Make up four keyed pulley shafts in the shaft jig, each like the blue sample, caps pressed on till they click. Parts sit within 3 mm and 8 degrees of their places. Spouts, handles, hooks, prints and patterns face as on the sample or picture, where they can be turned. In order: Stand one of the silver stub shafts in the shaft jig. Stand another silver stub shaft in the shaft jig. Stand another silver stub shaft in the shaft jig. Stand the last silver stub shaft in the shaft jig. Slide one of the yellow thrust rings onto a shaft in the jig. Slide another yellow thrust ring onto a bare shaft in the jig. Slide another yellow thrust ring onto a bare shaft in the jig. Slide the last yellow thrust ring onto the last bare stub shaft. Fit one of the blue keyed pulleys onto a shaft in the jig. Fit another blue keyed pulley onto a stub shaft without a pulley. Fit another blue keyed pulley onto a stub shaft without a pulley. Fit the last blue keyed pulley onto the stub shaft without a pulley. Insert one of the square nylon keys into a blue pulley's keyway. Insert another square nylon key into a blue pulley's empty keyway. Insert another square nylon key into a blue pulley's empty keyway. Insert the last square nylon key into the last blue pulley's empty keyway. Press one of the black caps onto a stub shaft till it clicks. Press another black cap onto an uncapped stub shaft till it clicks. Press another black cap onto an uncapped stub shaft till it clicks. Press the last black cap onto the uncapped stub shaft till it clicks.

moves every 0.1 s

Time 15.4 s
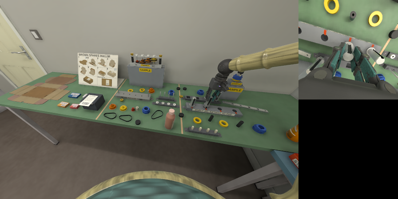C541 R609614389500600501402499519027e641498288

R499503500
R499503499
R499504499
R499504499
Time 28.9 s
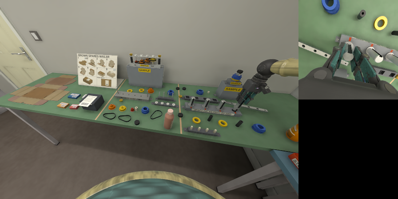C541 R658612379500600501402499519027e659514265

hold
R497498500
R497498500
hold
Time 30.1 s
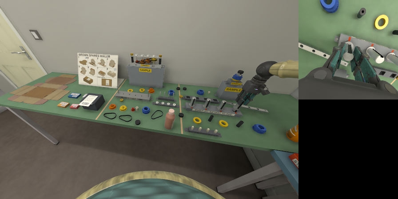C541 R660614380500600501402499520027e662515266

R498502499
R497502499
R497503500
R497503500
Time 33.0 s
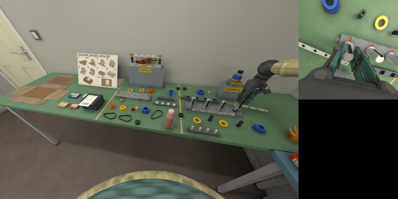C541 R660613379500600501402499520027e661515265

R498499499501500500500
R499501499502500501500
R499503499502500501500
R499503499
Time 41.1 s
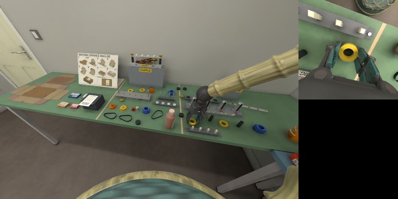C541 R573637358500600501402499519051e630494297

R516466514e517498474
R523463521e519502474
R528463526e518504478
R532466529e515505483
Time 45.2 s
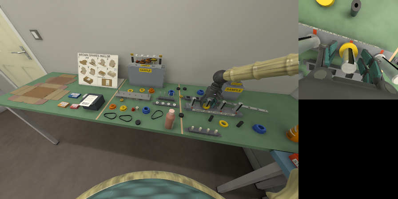C541 R609629389499600501402499519070e645508294

R496463501e499489487
R493456502e496486487
R485459506e490484495
R476467510e485485505
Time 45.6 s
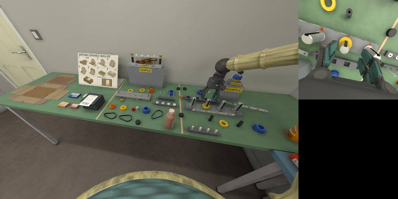C541 R605612391499600501402499519070e643502290

R465476516e477486516
R456483520e472488524
R451490521e469490529
R450494521e467492530
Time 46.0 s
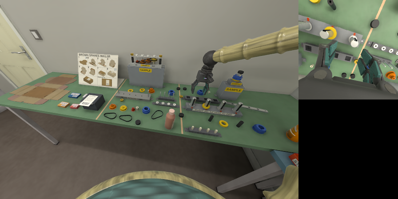C541 R586605400500600501402500519070e632496299

R451498521e467495530
R450499521e466497530
R450499522e466498529
R450500521e466500528
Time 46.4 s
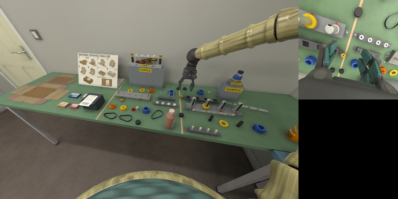C541 R564605409500600501402500519070e616494312

R450500521501500500500e465501527
R451500521e464503526
R451500521e464504525
R451500521e463506525
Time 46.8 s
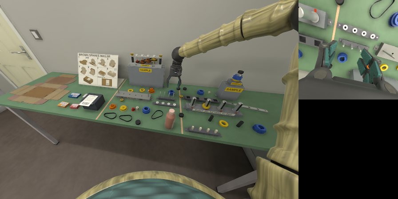C541 R545605417500600501402500519070e600495324

R450500522e462507524
R450500521e462509523
R450500521e461510522
R450500521e460512521
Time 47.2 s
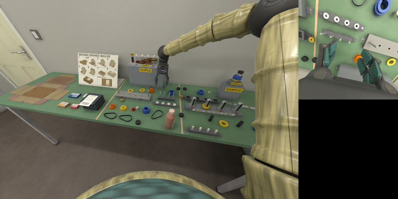C541 R520605428500600501402500519070e583499334

R451501522e460513520
R450501522e459515519
R451503521e459517518
R451505521e459521518
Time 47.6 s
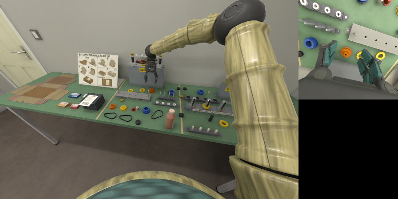C541 R499606438500600501402500519070e564506343

R451507521e458524517
R451509521e457527517
R452511521
R452512521
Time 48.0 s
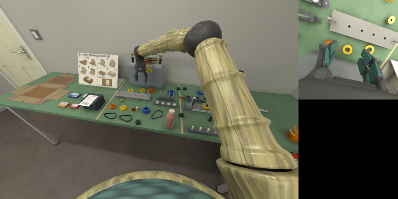C541 R477610447500600500402500519070e545518350

R452515520
R454519520
R460528518
R466536515
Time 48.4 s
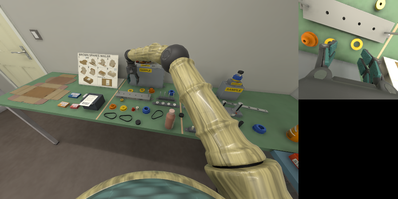C541 R458620455500600500402500519070e524536355

R475541512
R483540508e481542506
R492531504e492528505
R499521502e498513502
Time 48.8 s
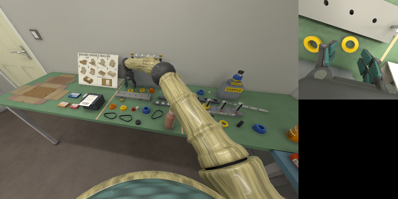C541 R452635458500600501402500519070e515554357

R501509501
hold
hold
hold
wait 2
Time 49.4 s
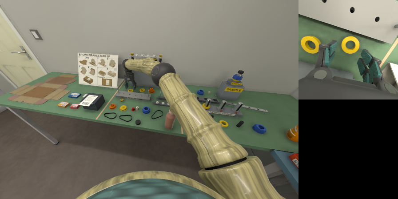C541 R452636458500600501402500519070e515555357

R501500499
hold
R501499500
hold
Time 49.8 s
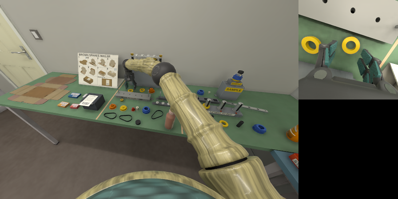C541 R452636458500600501402500519070e515554358

hold
hold
R498504493500501500500
R496508487500502500500
R497510488
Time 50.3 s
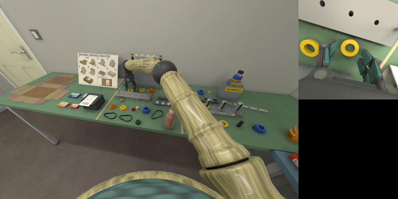C541 R451638455500600501402500520070e516552357

R498510493500501500500
R499507498
R499504500
hold
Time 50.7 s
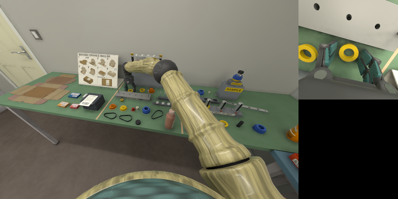C541 R451641454500600501402500521070e516551357

hold
R500499499500500500476
hold
hold
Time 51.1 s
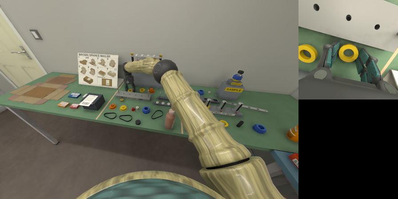C541 R451641453500600501402500521051e517551357

R500500500
R500498500
R501489499
R504478498
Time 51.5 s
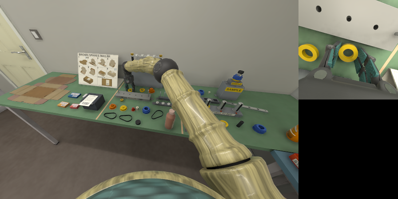C541 R451638453500600501402500521051e517550357

R513466494
R523460490
R532459486e537454494
R537463483
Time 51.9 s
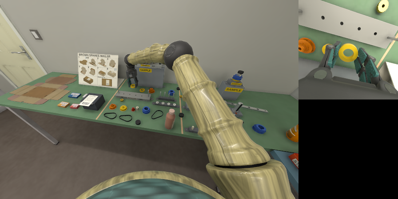C541 R460624449500600502402499521051e527533355

R543470482
R546476480
R548482478
R550486478e546470486
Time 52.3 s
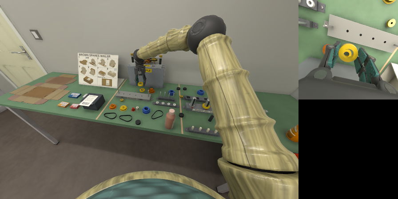C541 R482613440500600502402499521051e546514349

R551489478e548474485
R551490477e545476483
R550492477e543478482
R551494477e542481481
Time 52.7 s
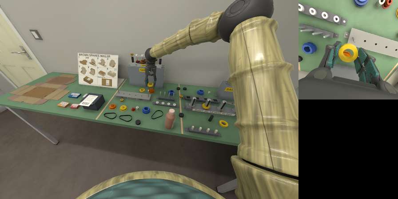C541 R504609430500600502402499521051e566503341

R552497477e542484481
R551499477e541487480
R551500477e540488480
R551500477e540490479
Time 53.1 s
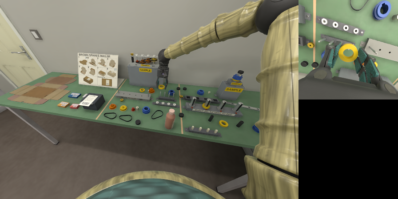C541 R526608420500600502402499521051e584497332

R551499477e539491477
R551499477e538493476
R550499478e538495476
R550500478e538496475
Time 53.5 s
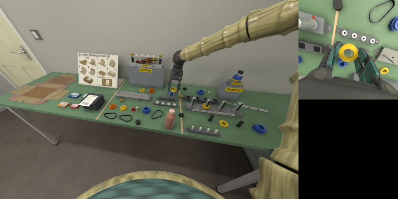C541 R545608411499600502402499521051e602493321

R550500478e537498474
R549499477e536499472
R550500477e536500471
R549501478e534502471
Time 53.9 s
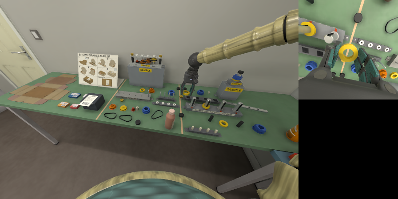C541 R567608401499600502402499521051e619493308

R543502481e529503475
R536503484e524504479
R521506490
R509509495
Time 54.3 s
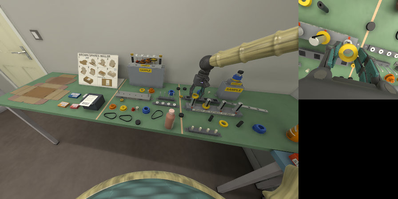C541 R583611394500600502402499521051e629495300

R502506500
hold
hold
hold
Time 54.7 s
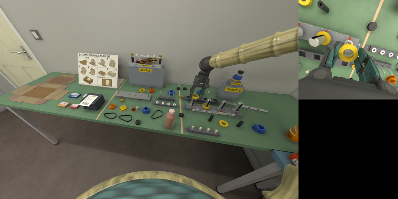C541 R583612394500600501402500521051e629495300

hold
hold
R499500500
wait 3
R499501500
R499503500
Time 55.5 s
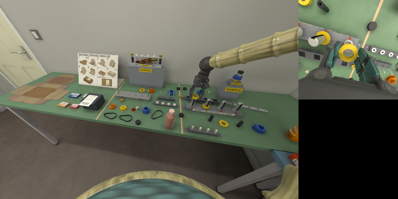C541 R583612394500600501402500521051e629495300

R499504500
R499505500
R499505500
R499505500
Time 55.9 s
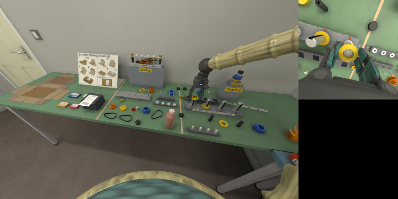C541 R583615394500600501402500521051e629495301

R499505500
hold
hold
hold
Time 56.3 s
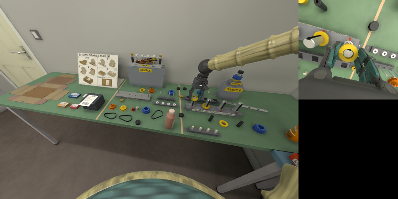C541 R583616394500600501402500521051e629496302

R499509500
R500520500
R500529500e501512512
R499531500
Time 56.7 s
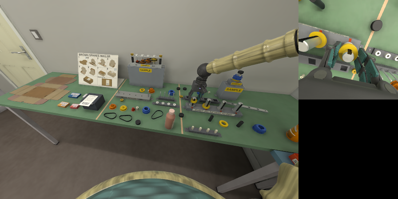C541 R583623394500600501402500521051e628498305

R499525499
R499516499
R499508499
R500504499500500500519
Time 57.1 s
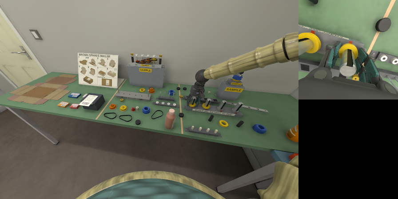C541 R583632394500600501402500521051e627501309

hold
hold
hold
R499498500
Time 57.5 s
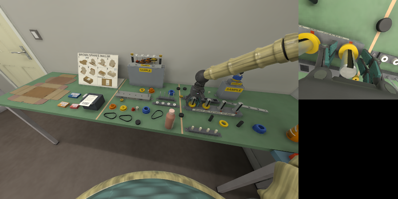C541 R583632394500600501402500521070e627501309

R499487500
R499475501e504493489
R496463502500497500500e505491486
R492458504500493500500e502490487
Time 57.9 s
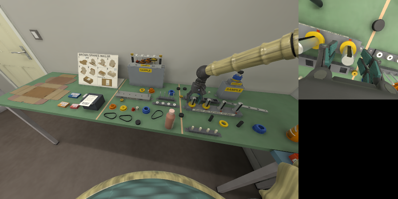C541 R582623395500600501402500520070e629498305

R483460510500486500500e497493495
R474466516500479500500e493498505
R465479521499473500500e487504518
R460491524499470500500e482509528
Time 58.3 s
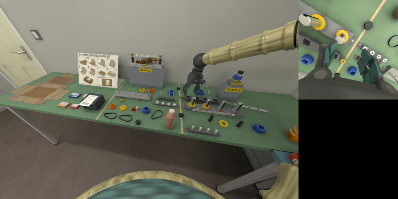C541 R574609400500600502400500496070e626497307

R456498527500470500500e478512532
R454500527501472500500e476513533
R453500527500474500500e473513533
R452500528500476500500e470513533
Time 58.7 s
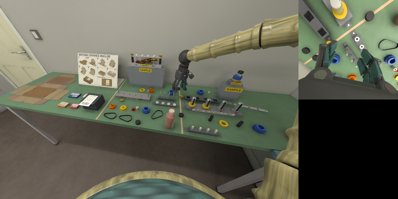C541 R553607413500600500414500449070e615502321

R451501529501479500500e467513531
R452500529501482501500e465513530
R451500529501485501500e463513529
R451500529501487500500e460514528
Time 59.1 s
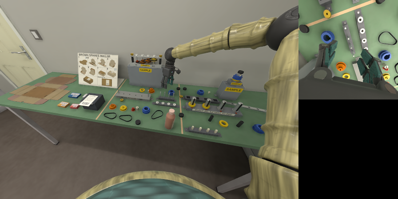C541 R531607426500600500432500427070e599508335

R451501529501489500500e459515526
R452502529501491500500e458517525
R452506529501493500500
R453511528501495500500
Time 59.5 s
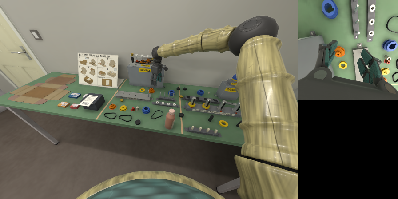C541 R510609438500600500443500418070e580516347

R455517527501497500500
R456523526501498501500
R459530524e459536520
R463536523501500500500
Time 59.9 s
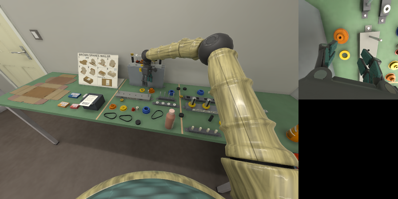C541 R491618449500600500447500416070e560529356

R469539520
R475537516
R485530509
R494520504
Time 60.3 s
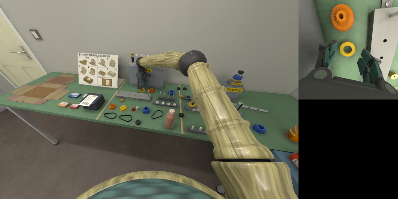C541 R480633456500600500447500415070e546543360

R500510502501500500500
hold
hold
hold
hold
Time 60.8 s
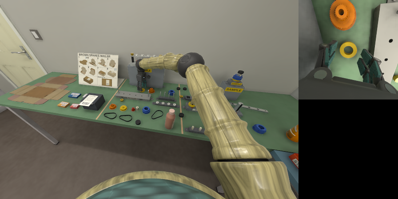C541 R480636457500600501447501415070e545545361

hold
hold
R501499499
hold
hold
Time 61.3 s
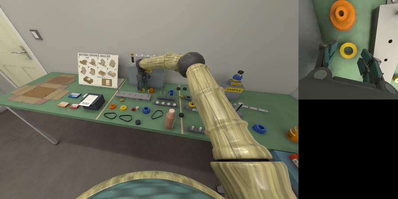C541 R480636456500600501447501415070e546544361

hold
R500503500500497500500
R500505500500493500500
R500506500500490500500
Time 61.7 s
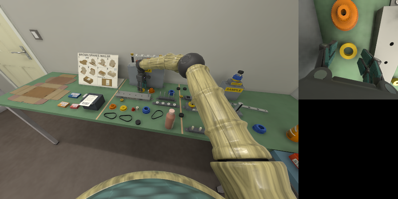C541 R480637457500600501451501413070e546545361

R500506500500490500500e504507502
R500508499500492500500
R500509500500495500500
R499507500
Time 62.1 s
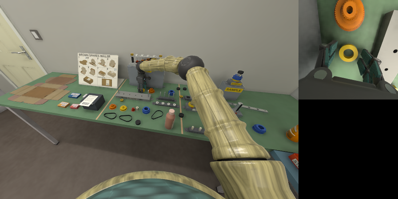C541 R480641457500600501462501407070e547549362

R499503500
hold
R500500499500500500476
hold
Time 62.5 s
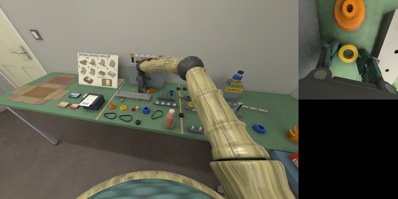C541 R480642456500600501462501407054e547549362

hold
hold
R500498500
R501488499
